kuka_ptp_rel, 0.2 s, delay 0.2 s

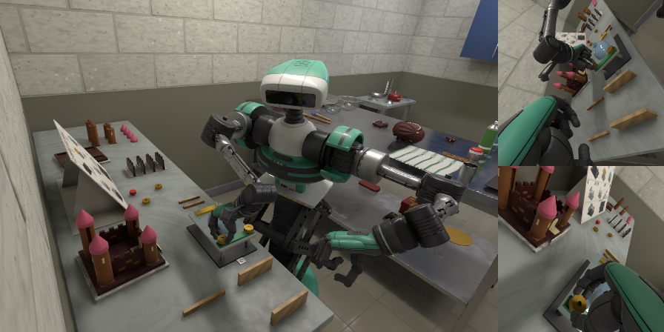R joints 114 -13 -107 58 98 -116 158, 496 51 94, 1 -2 -100, -5 -100 2, 22, tips 13 30 123, 24 65 125, 5 68 125, -10 43 56, -22 41 51. L joints 101 82 -78 88 133 -74 -87, 518 366 188, 39 -13 -91, -4 99 -16, 16, tips 17 -26 107, 17 -69 108, 6 -44 74, -10 -40 66, -21 -39 60. Torso joints 206. Base. Camera 987 482 658, -72 -53 -45, -61 79 7

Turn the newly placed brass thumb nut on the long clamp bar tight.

R: PTP_REL {A1 0.28, A2 1.13, A3 0.49, A4 3.08, A5 -1.77, A6 0.84, A7 -1.96}
R: GRIP(25.7)
R: SET_thumb({thumb_x -1.2, thumb_y -3.8, thumb_z 0.6})
R: SET_index({index_x 0.0, index_y 1.6, index_z 0.5})
R: SET_middle({middle_x -0.4, middle_y 3.5, middle_z 0.4})
L: PTP_REL {A1 -0.03, A2 0.08, A3 -0.01, A4 0.09, A5 0.02, A6 0.04, A7 -0.03}
L: GRIP(15.5)
